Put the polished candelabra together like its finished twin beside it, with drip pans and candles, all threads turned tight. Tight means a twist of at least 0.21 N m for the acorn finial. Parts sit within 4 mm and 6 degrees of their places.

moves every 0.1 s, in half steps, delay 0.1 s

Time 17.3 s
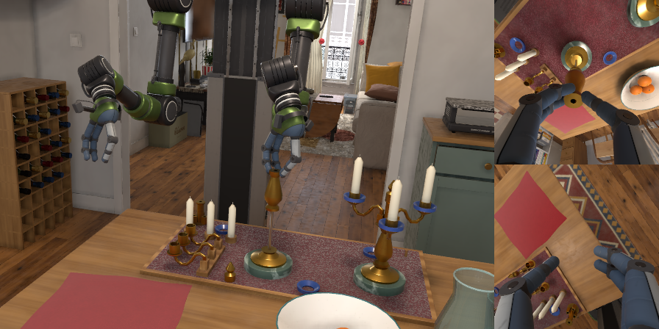C518 R404600557492594467427517566051t500465645i512533646m488533646e426588655 L520598532487599490561500421014t500515644i512489645m488478646e533585622

L499570496
L499570496
L500570497
L500570497
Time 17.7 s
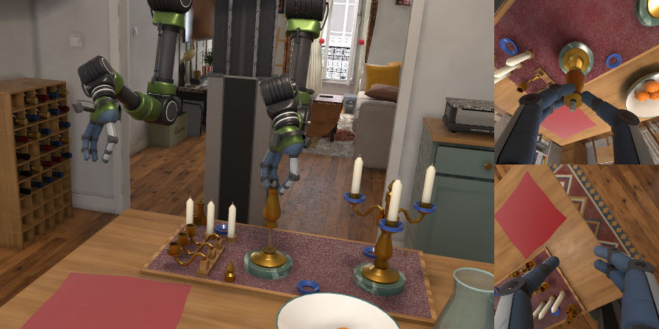C518 R404600557492594467427517566051t500465645i512533646m488533646e426588655 L520607532487599490561500421014t500514644i512489645m488477646e534586625

L500570497
L500568497
L500558497
L500546497
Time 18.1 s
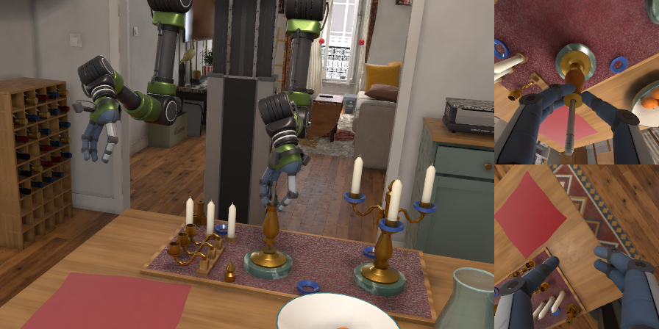C518 R404600556492594467427517566051t500465645i512533646m488533646e426588655 L520618532487599490561500421014t500514644i512489645m488477646e535587629

L500530497
hold
hold
Lt500485494i500501500m500524490
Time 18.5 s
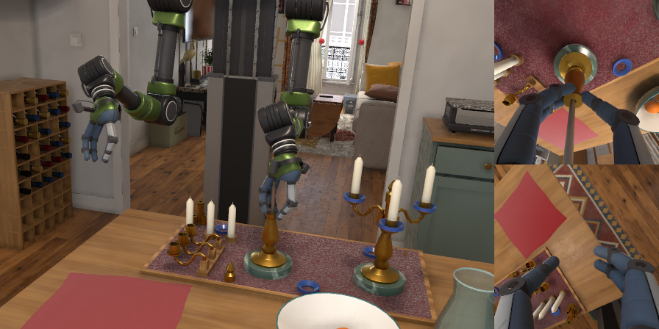C518 R404600557492594467427517566051t500465645i512533646m488533646e426588655 L520622532487599490561500421014t500514644i512489645m488477646e535587630

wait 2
L500506497500502500500t500492497m500513496
Lt500500499i500501500m500501500
Lt500501500i500498500m500499500
Lt500503500i500497500m500498500
Lt500503500i500495500m500497500
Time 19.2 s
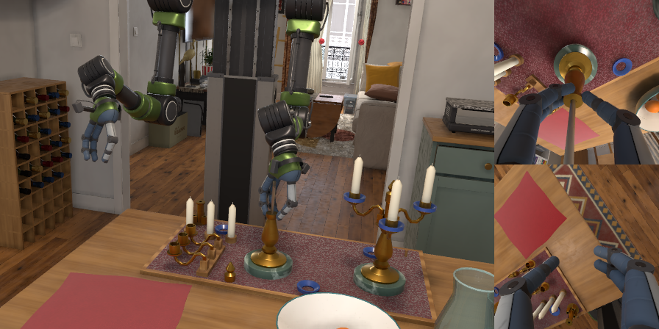C518 R404600557492594467427517566051t500465645i512533646m488533646e426588655 L520623532486599490561500420017t500516644i512489645m488475646e536587630

L499500496t500510501i500486501m500493500
L497478497t500512501i500480501m500488500
L497448497t500511501i500482501m500492500
L499418498i500492500m500498500
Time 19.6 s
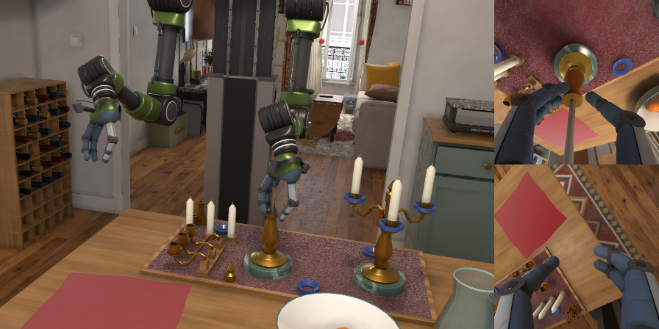C518 R404600556492594467427517566051t500465645i512533646m488533646e426588655 L520621532486599490561500420039t500526645i512473646m488467646e535587629

L499398498m500504500
L498386501500506500500t500502500i500501500
L494386508499512498500
L479408534497520497500
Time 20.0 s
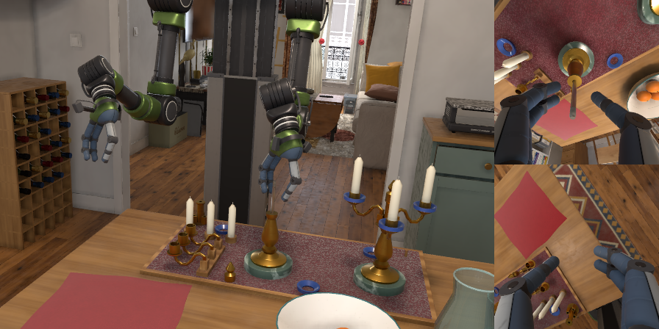C518 R404600556492594467427517566051t500465645i512533646m488533646e426588655 L520604532486598489559500420045t500531645i512469646m488468647e534586624

L460440561495528497500
L445488583493534495500
L438530594492538496500
L435558597492542496500
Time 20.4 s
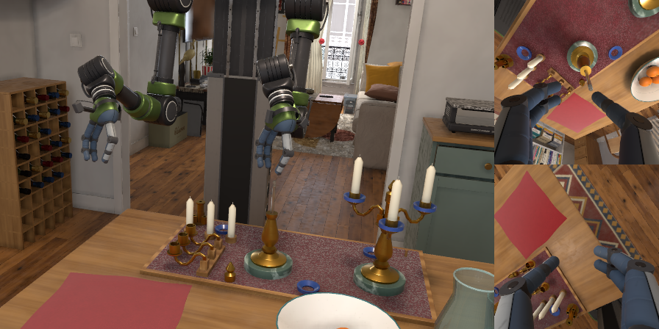C518 R404600556492594467427517566051t500465645i512533646m488533646e426588655 L513595542487598488546495411045t500531645i512469646m488469647e534588633

L437572596492546496500
L437576596492550496500
L435578597490552495500
L433576597490554495500
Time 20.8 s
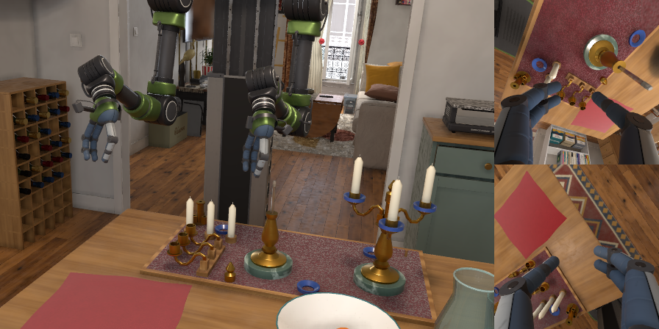C518 R404600557492594467427517566051t500465645i512533646m488533646e426588655 L503605558486598487521490403045t500531645i512469646m488469647e541590652

L428574595490556495500
L423570592490556498500
L418568588490554498500
L411564586492552496500
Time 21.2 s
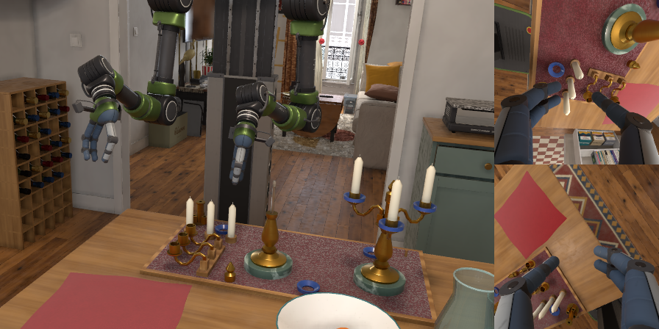C518 R404600557492594467427517566051t500465645i512533646m488533646e426588655 L491617574485598485490483402045t500531645i512469646m488469647e551588664

L407560582492550496500
L407560576493548498500
L414560568493542498500
L435562550496532498500
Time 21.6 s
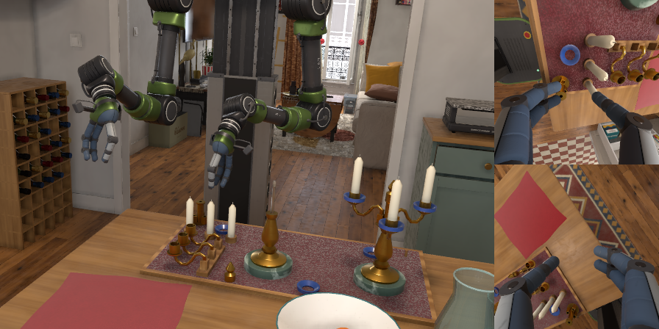C518 R404600556492594467427517566051t500465645i512533646m488533646e425588655 L476626588483597484463479410045t500531645i512469646m488469647e557587664

L459562529497522500500
L481546511
hold
L499512498
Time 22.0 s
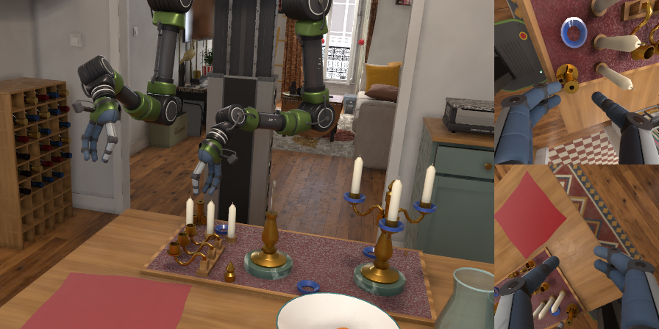C518 R404600556492594467427517566051t500465645i512533646m488533646e425588655 L469634593482597484452478415045t500531645i512469646m488469647e558587662

hold
hold
hold
L498526494t500496500i500504500m500505500
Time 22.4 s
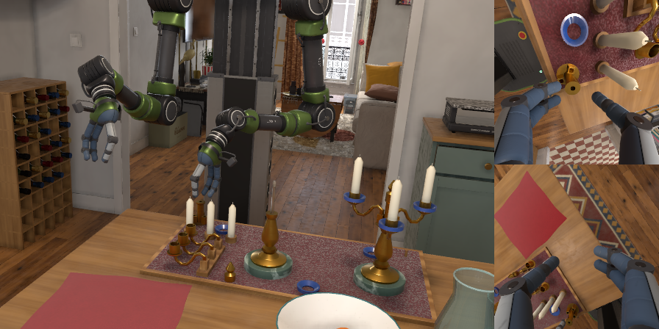C518 R404600557492594467427517566051t500465645i512533646m488533646e425588655 L469635594482597485452477415045t500531645i512469646m488469647e558587662

L496548493
L496564493t500496500i500504500m500505500
L499562496t500496500i500504500m500505500
L500546497t500496500i500504500m500505500
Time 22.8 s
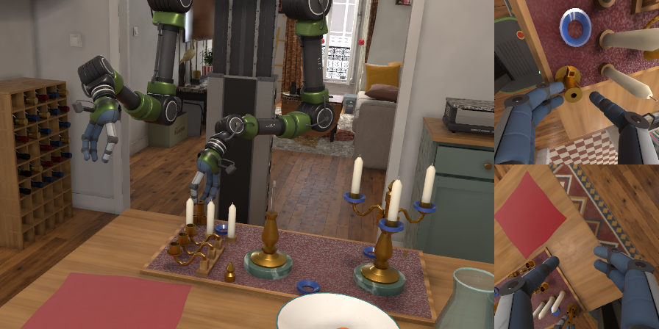C518 R404600557492594467427517566051t500465645i512533646m488533646e425588655 L468643593482597485452478415035t500527645i512474646m488475646e558587662

Lt500496500i500504500m500505500
Lt500496500i500504500m500505500
Lt500496500i500504500m500505500
Lt500496500i500504500m500505500
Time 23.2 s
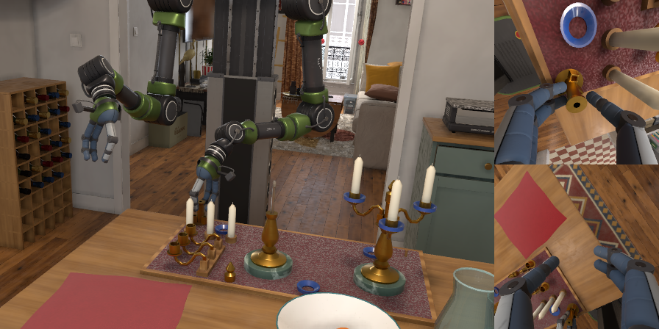C518 R404600557492594467427517566051t500465645i512533646m488533646e425588655 L468646593482597485452477415026t500523645i512478646m488480646e557587662

Lt500496500i500504500m500505500
Lt500496500i500504500m500505500
Lt500496501i500504501m500500499
Lt500496501i500504501m500499500
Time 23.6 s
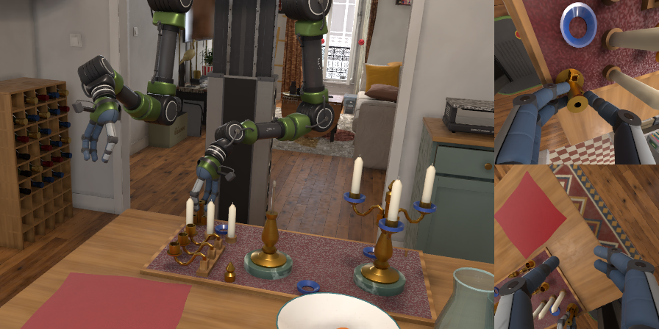C518 R404600557492594467427517566051t500465645i512533646m488533646e425588655 L468646593482597485452477415016t500517645i512483646m488484647e557587662

Lt500496500i500505500
L500500497t500499500i500506500
L500482497t500497499i500503499m500502500
L500458497500498500500t500490496i500507497m500507498
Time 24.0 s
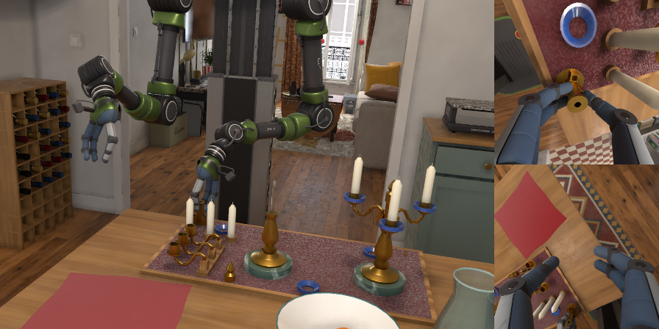C518 R404600556492594467427517566051t500465645i512533646m488533646e425588655 L468646593482597485452478415014t500516646i512486648m488483647e557587662

L500436494500492500500t500483492i500511494m500513495
L502424493501486502500t500486493i500510495
L505416488500478503500t500487494i500510496
L512410480500472503500t500487495i500511496m500513495
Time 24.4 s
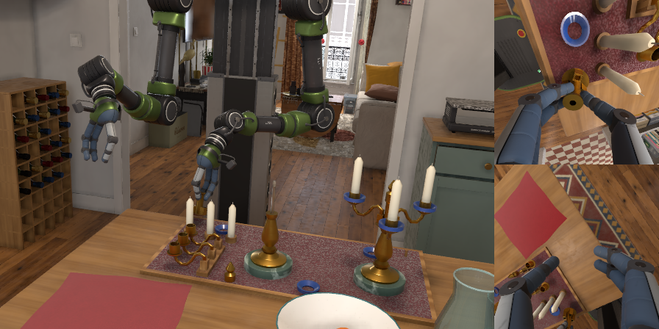C518 R404600557492594467427517566051t500465645i512533646m488533646e425588655 L469634593482597483458477412009t500512644i512488646m488484646e558587661

L520406465498466501500t500485493i500513495m500515494
L531406450500462503500t500483492i500514494m500517493
L544414431500454503500t500482492i500515494
L554422415501448504500m500517493
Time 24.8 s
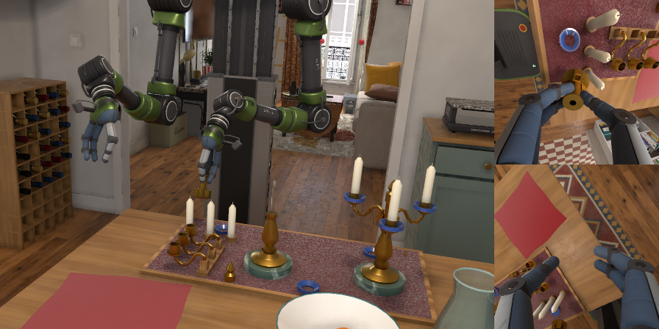C518 R404600557492594467427517566051t500465645i512533646m488533646e425588655 L473618585484597479477476406008t500511644i512488646m488484646e553588660

L562428400503444503500
L567432393503440503500
L569434389504438502500
L571434389506438500500
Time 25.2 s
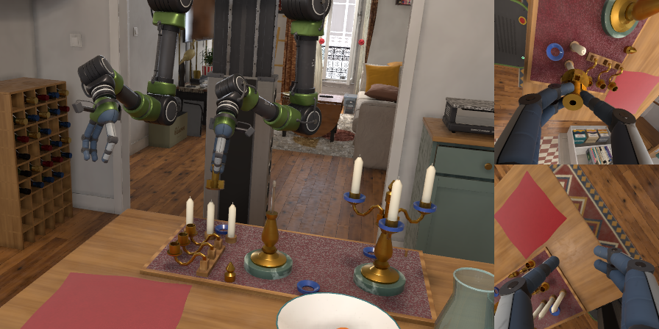C518 R404600556492594467427517566051t500465645i512533646m488533646e426588655 L484606569489597477510478403008t500511644i512488646m488484646e543590653

L571434389508438501500
L573434388510438499500
L573434388510440499500
L573434388510442497500
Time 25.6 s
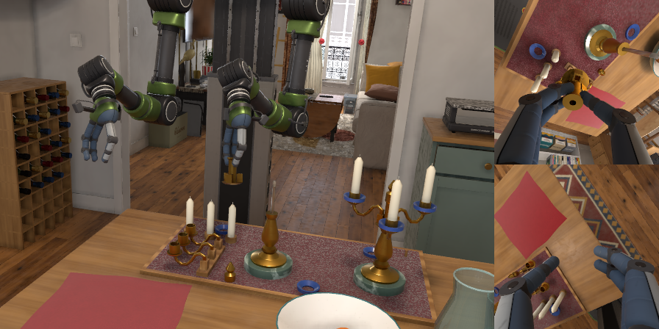C518 R404600556492594467427517566051t500465645i512533646m488533646e426588655 L495595551496598479543483411008t500511644i512488646m488484646e531588637

L571432389510446497500
L573434391512450495500t500483492m500518492
L569444396510456497500
L562460406509464495500
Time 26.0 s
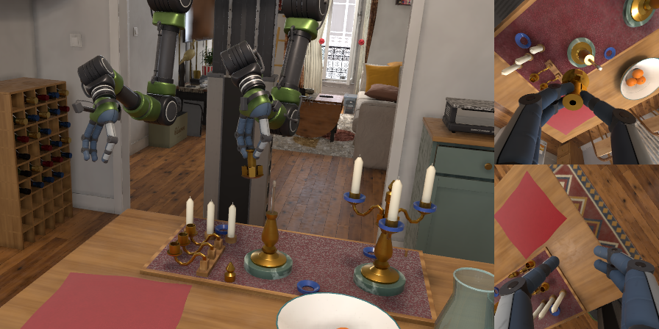C518 R404600556492594467427517566051t500465645i512533646m488533646e426588655 L507584534503599486566487426008t500511644i512488646m488484646e524582616

L545490430505474496500
L529518457503482497500
L513526478502490499500
hold
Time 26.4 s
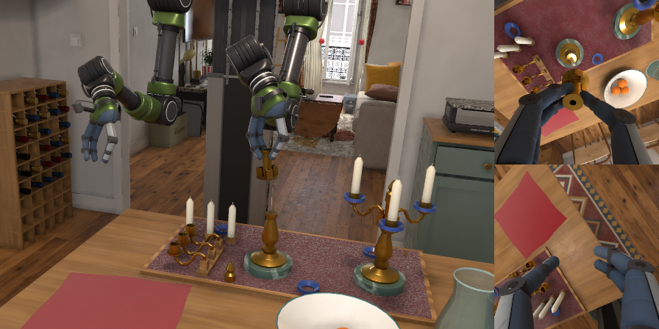C518 R404600556492594467427517566051t500465645i512533646m488533646e426588655 L513584525506599489575488435008t500511644i512488646m488484646e523578608

hold
hold
L500504497
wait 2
L508502506504500505500
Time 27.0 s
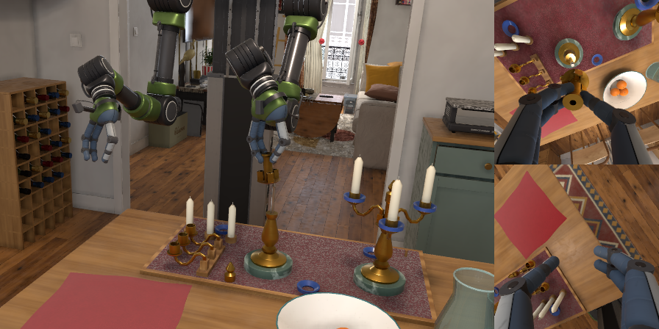C518 R404600556492594467427517566051t500465645i512533646m488533646e426588655 L513585525506599489575488435008t500511644i512488646m488484646e523578608

L517502514506500510500
L525502521509500516500
L528504524510500518500
L525506523509500516500
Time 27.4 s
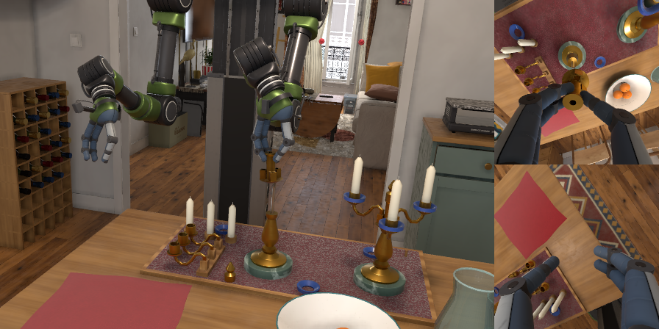C518 R404600556492594467427517566051t500465645i512533646m488533646e426588655 L516585528499600493576496435008t500511644i512488646m488484646e526579609

L521510519508500512500
L512512511505500509500
L505514503
L502514499
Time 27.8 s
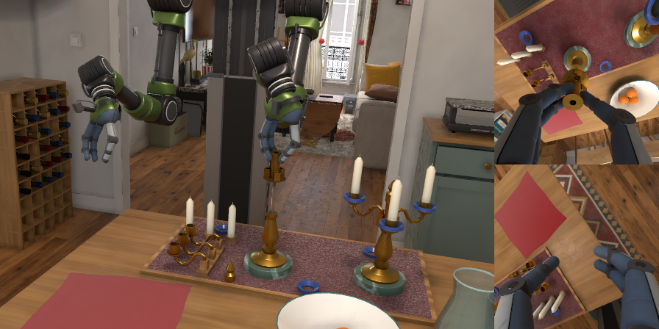C518 R404600557492594467427517566051t500465645i512533646m488533646e426588655 L519586531493600496576503435008t500511644i512488646m488484646e529580610

L500514497
L500512497
hold
hold
